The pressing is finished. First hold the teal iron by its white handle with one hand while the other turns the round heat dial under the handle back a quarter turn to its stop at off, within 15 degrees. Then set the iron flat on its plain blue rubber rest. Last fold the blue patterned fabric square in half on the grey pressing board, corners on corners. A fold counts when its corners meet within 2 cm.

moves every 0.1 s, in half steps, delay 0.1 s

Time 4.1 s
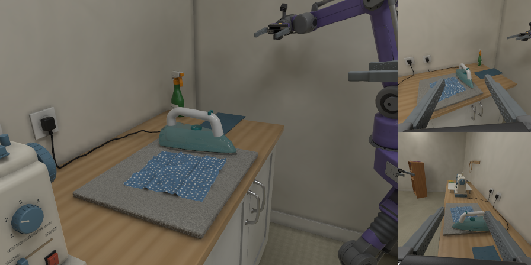C521 R561516550442515420419500559080e645486510 L575525392436514576576492565080e689482408

hold
R496504497 L495504507500500498500
R489512490500502500500 L486508516499498496500
R476526481 L471516534497496492500
R466540469502504498494 L454526554498496488496
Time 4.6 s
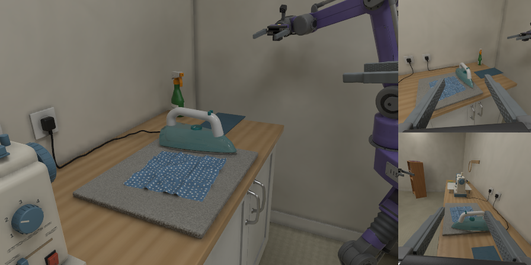C521 R559519548441515421420500560080e644486509 L572527396436517575574490566080e689482408

R456550464502506498500 L442534567496494485500
R453554461502506498490 L440536571494492483497
R453554461503506496500 L440536573494492483500
R455554462503506496497 L437534574496494483500
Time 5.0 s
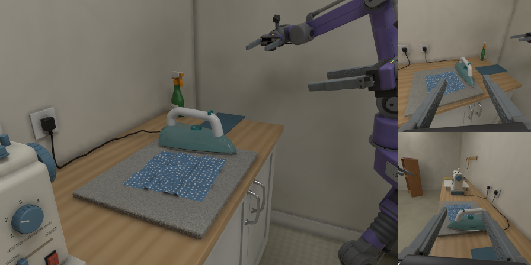C521 R550529541438517423422500563070e643486507 L561533409435526572571485569073e689482407

R455554460502506498500 L437536574496494483500
R453556459502506498496 L438536572496492483495
R453554461502508498500 L438536572494492483500
R453554461502508498497 L439536575494492483500
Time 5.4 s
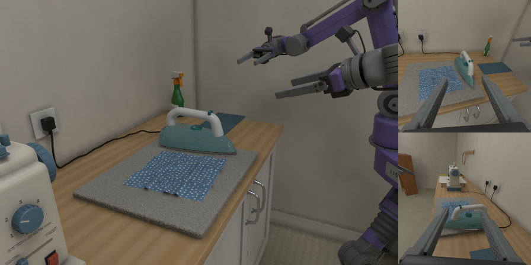C521 R538543531435519427425500567063e639487506 L545542428436537567564478573068e680483404

R453554461502506498500 L439536575496492483500
R453554459505506497496 L438536572496494483495
R455556460505506497500 L438536572494494483500
R455556462502506498496 L440536573494492483497
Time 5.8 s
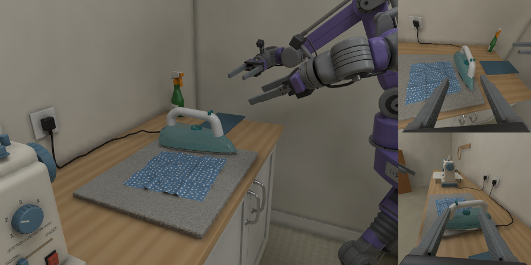C521 R528555522432522430429500570056e634489507 L532550444438548563557473577063e668486405

R455554462502506498500 L441536575496492483500
R453554461502506498500 L439534575496494483500
R453554461502506498500 L440534573496494483500
R453554459503506496500 L440536573494494483500
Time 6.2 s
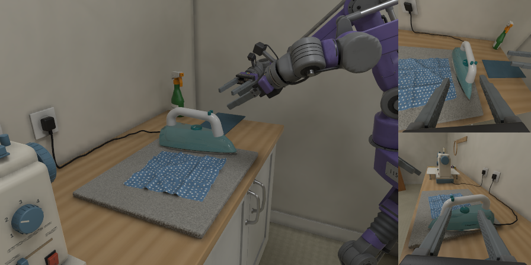C521 R518567513429524433432500573052e627493507 L519558460442557558549468581060e653493410

R453552459503506496500 L442536573494494483500
R453552461502506498500 L442534573496492485500
R453550461502506498500 L442532573497494490500
R455548462 L442532571499498494500
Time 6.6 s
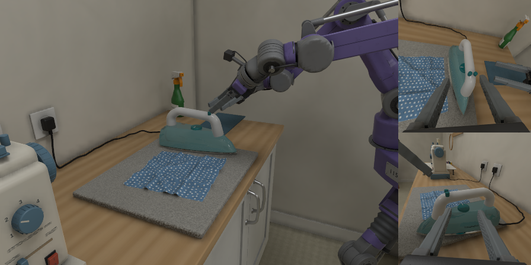C521 R508577505427526436434500575052e621497507 L507565475446565553542466584060e642502416

R464538467 L454526556
R475526478 L469516538500498500500
R487512488 L485508520
hold
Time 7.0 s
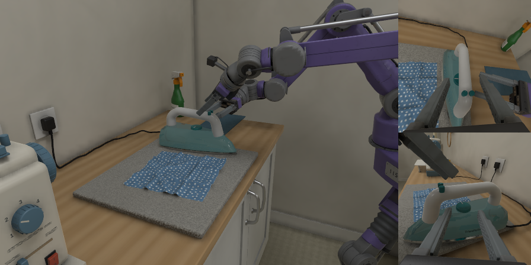C521 R501584499427526437435500576052e613503507 L498570486447567552540465585060e630515423

L500500500
hold
hold
R498502498 L497502504
R493504493 L493508507
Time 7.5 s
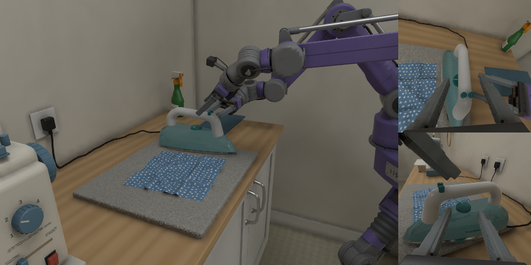C521 R501584499427526437435500576052e613503507 L498570486447566553541466585060e630515423

R484506484 L486518512
R475510476 L479526519
R471512474 L475532523
R471512474 L474534525
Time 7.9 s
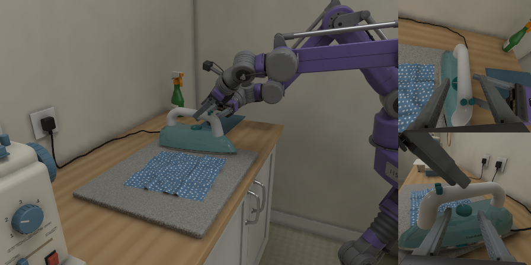C521 R496586494427526437435500576052e610505505 L494575490447567553541466585060e626523426

R475510476 L479528519
R482506483 L484518514500502500460
R489502488 L491508507500502500460
R493502493 L498504502500500500460
